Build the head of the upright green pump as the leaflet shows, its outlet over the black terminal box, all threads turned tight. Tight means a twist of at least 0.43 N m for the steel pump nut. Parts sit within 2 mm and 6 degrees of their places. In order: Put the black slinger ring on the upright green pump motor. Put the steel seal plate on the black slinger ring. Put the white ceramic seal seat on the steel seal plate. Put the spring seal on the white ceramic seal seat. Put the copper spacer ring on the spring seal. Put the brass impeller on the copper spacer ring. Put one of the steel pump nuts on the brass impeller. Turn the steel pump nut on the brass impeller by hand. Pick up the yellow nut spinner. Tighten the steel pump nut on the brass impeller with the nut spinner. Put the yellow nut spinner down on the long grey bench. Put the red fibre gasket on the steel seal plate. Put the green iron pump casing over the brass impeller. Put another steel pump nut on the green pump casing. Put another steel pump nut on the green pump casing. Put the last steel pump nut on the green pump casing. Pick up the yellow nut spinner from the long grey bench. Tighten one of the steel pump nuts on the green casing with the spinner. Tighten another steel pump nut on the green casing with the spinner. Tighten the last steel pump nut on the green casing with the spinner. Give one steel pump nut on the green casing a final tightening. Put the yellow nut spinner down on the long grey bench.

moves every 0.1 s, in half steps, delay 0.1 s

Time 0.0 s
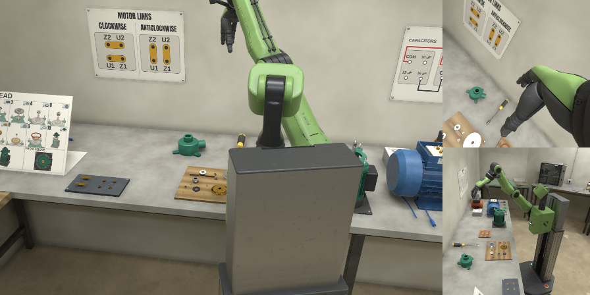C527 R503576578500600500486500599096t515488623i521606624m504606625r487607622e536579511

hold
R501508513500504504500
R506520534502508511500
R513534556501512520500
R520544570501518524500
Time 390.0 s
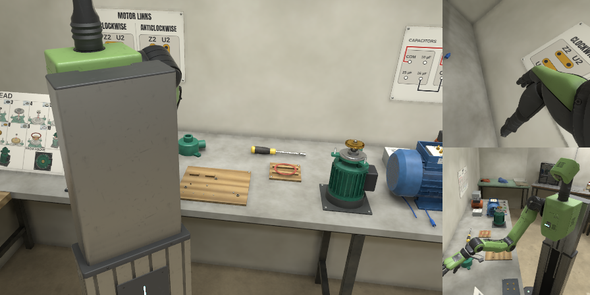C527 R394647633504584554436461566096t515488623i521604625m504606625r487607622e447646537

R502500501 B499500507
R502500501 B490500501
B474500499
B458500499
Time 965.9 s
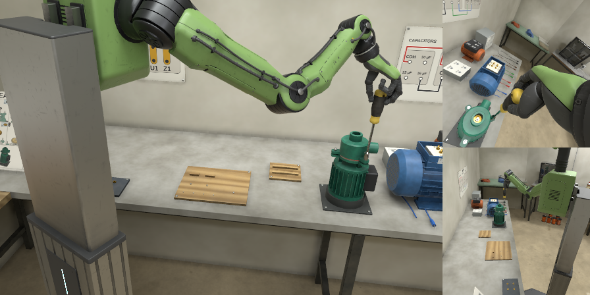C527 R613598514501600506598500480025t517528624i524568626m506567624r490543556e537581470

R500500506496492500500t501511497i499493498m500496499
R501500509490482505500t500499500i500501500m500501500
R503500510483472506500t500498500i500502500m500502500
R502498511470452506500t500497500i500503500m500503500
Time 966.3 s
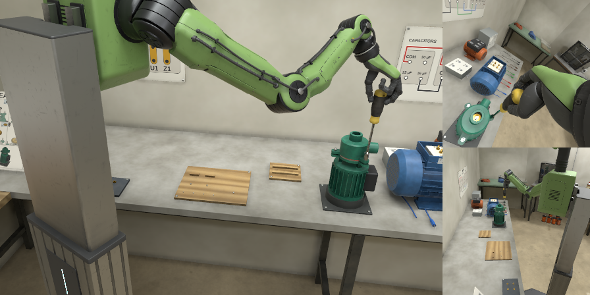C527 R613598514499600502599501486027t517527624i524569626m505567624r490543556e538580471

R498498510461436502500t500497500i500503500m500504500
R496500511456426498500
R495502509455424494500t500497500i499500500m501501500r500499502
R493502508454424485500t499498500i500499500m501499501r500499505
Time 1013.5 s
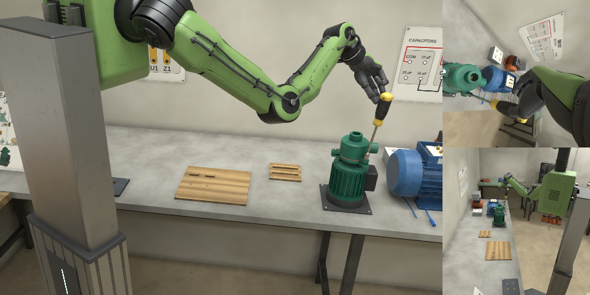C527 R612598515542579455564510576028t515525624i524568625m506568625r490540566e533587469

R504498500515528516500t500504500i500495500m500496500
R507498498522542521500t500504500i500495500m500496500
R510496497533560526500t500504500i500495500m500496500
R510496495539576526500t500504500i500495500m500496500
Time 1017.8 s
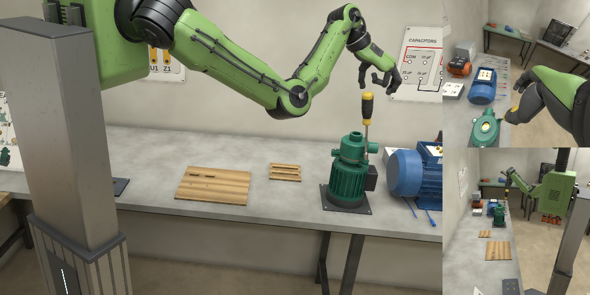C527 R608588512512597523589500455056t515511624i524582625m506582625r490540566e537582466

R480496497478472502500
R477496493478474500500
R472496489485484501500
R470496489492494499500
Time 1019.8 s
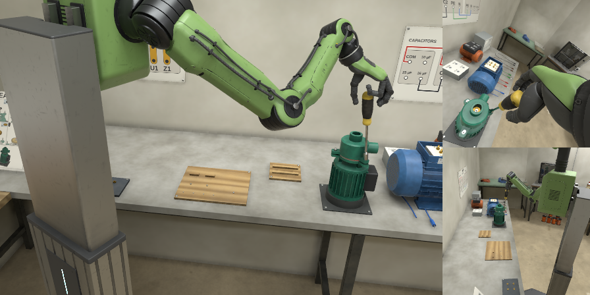C527 R604599510508600506598493480050t515514624i524579625m506579625r490540566e534588462

Rt500505500i500496500m500496500
R500500500i500495500m500495500
Rt500505500i500495500m500495500
Rt500504500i500495500m500495500
Rt500504500i500495500m500495500
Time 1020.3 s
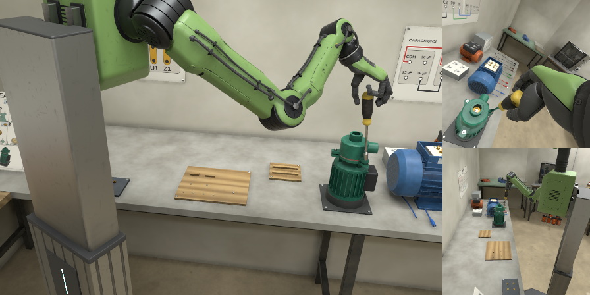C527 R604599510508599506598493480041t515519624i524575626m506574625r490540566e534588462

Rt500504500i500495500m500495500
Rt500504500i500494500m500495500
Rt500504500i500494500m500495500
Rt500504500i500494500m500495500
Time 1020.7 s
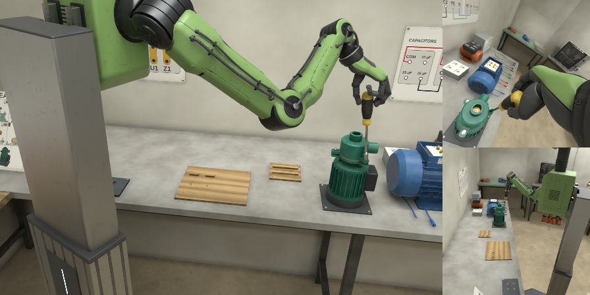C527 R604599510508599506598493480030t515523624i524568626m506568625r490540566e534588462

Rt500499500i500500499m500495500
Rm500495500
Rt500503499i499497499m499500500
Rt501511498i499493499m500499499r500500499
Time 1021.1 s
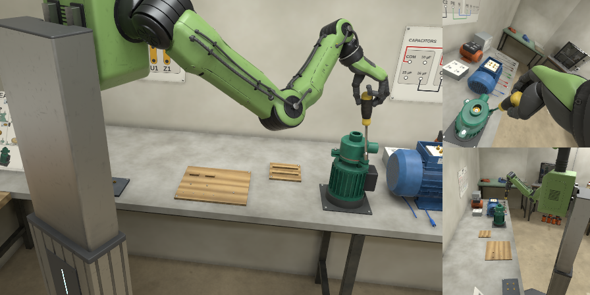C527 R604599510508599506598493480028t515522625i524567625m506563625r490540566e534588462

Rt501516497i499492499m500497498r500500497
Rm500495498
Ri499492498r500500497
Rt501512497i499491498r500500497
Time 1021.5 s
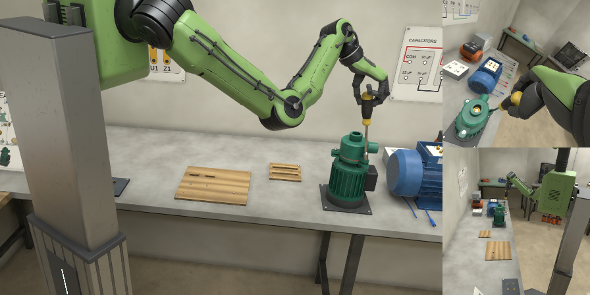C527 R604599510508599506598493480025t515525624i524566626m506563625r490540564e534588462

hold
Rr500500497
hold
R504500501502502501500t501513497r500501497
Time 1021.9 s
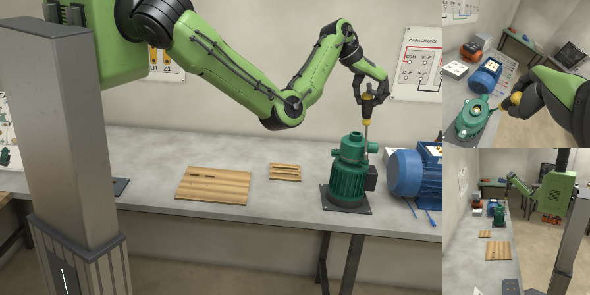C527 R604599510508599506598493480025t515524624i524565626m506563625r490540560e534588462

R509500504503506503500
R515500506506510507500
R521500508508516507500r500501498
R525500507510518508500
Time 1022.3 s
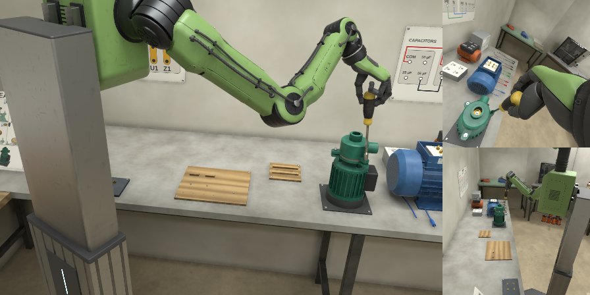C527 R606598511506599508597496474025t514525624i524565626m506563625r490541558e534586464

R527502508512520509500t502514497
R527502508512520509500m500495498r500501499
R523502507510518508500t503516496i498490497m500494498
R518502505509514505500t503517496
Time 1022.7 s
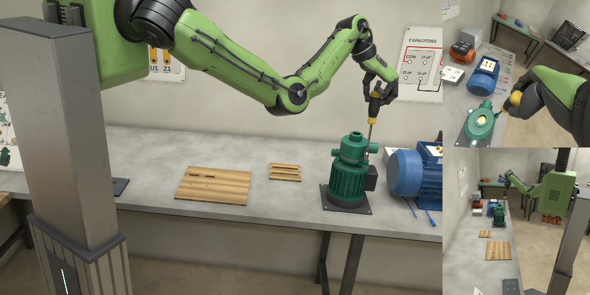C527 R611598513501599516592505461024t514525624i524565626m506563625r490543556e537582469

R512502502506510502500t504518496i498489497m500493498
R506502502504506501500
hold
hold
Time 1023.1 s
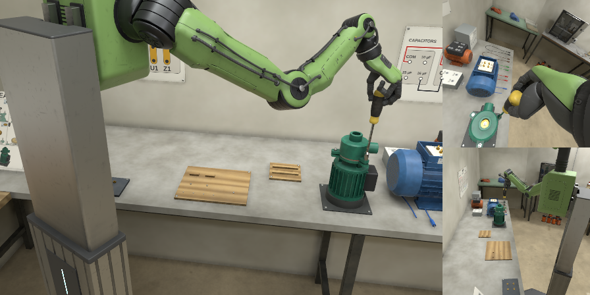C527 R613598513500598520589509455024t514525624i524565626m506563625r490543556e538579471

Rt503514497i498492497m500495498
Rt501505499i499497499m500498499
Rt500499500i500501500m500501500
Rt500498500i500502500m500502500
Rt500497500i500503500m500504500
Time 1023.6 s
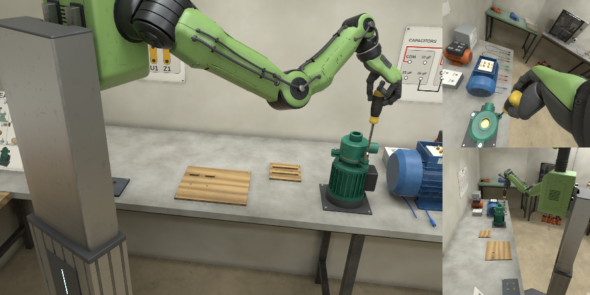C527 R613598513500598520589509455027t514523625i524566626m507564625r490543556e538579471

Rt500496500i500504500m500505500
Rt500494500i500508500m500510501r500498504
Rt501498500r500499505
Rr500499505
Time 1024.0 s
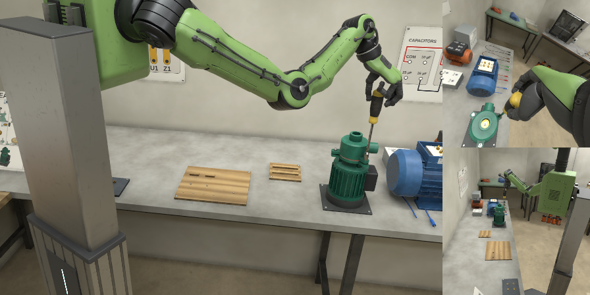C527 R613599514500598520589509456039t514518625i524573626m507572625r490542558e538579471

Rr500499506
hold
Rr500499504
Ri500499500
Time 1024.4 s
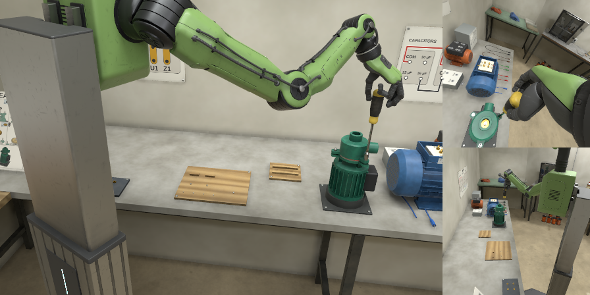C527 R613598514500598520589509456042t515519624i524575626m507575626r490540565e538579471

hold
hold
R500500500497494501500
R499498502493488502500
R500498504487476506500
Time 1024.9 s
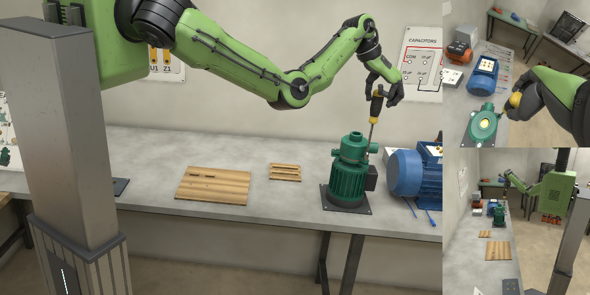C527 R613598513499598518590508458041t515519624i524574626m507575626r490540566e538579471

R502498507480464507500
R502498507472448506500
R499498508468438505500
R498498510465432502500
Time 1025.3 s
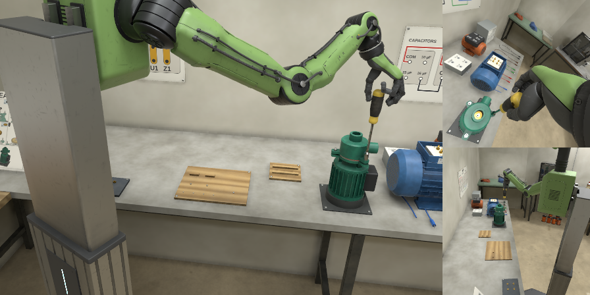C527 R613598514492600500599508485041t515519624i524574626m507575626r490540566e539577474

R496498509464430499500
R495500509464430493500
R493502508464432488500
R491504507463432484500
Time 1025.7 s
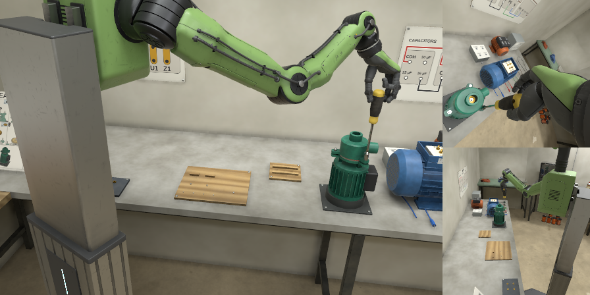C527 R613598515502596473594507532041t515519624i524574626m507575626r490540566e538577476

R492502505465436480500
R492502503470446478500
R493502502477458481500
R495502502487476489500
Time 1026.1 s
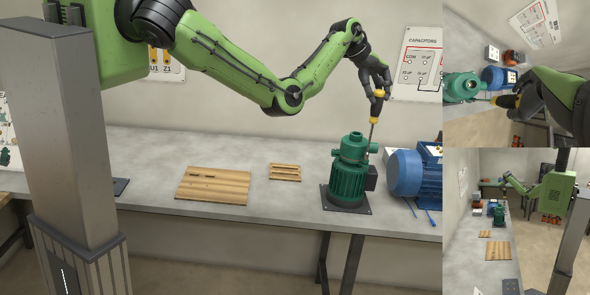C527 R612598515533584457572507569041t515519624i524574626m507575626r490540566e534585471

hold
hold
hold
hold
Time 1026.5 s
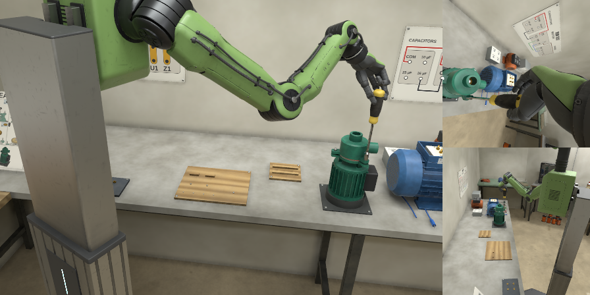C527 R612598515536583457569507572041t515519624i524574626m507575626r490540566e534586470

hold
hold
hold
hold
hold
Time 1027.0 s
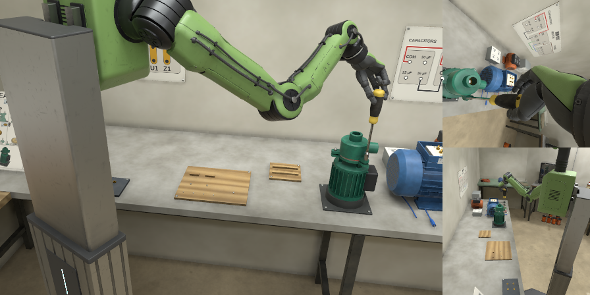C527 R612598515536583457569507572041t515519624i524574626m507575626r490540566e534586471

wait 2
Rt500505500i500494500m500494500
hold
Rt500505500i500493500m500494500
Rt500505500i500493500m500494500
Rt500499500i500498500m500494500
